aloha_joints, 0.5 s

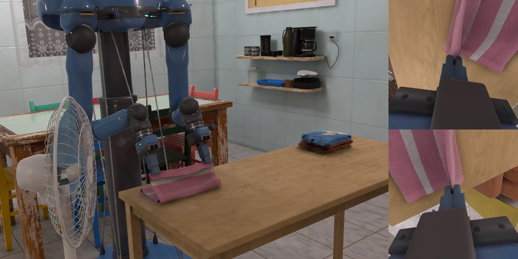R joints -22 -13 126 -10 -86 -70, 425 -115 879, 47 1 -88, 88 1 47, 4. L joints -25 -11 123 -12 -87 -67, 435 103 876, 47 1 -88, -88 -1 -47, 4. Torso joints 687. Base. Camera 1690 -779 1348, -81 54 -22, 56 83 -4
[-0.429, -0.192, 2.149, -0.205, -1.511, -1.162, 0.05, -0.389, -0.232, 2.193, -0.173, -1.503, -1.220, 0.05, 0.687, 0.000, 0.000, 0.000]

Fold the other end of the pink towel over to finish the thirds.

[-0.535, -0.363, 2.126, -0.322, -1.240, -1.000, 0.00, -0.501, -0.416, 2.167, -0.295, -1.212, -1.053, 0.00, 0.687, 0.000, 0.000, 0.000]
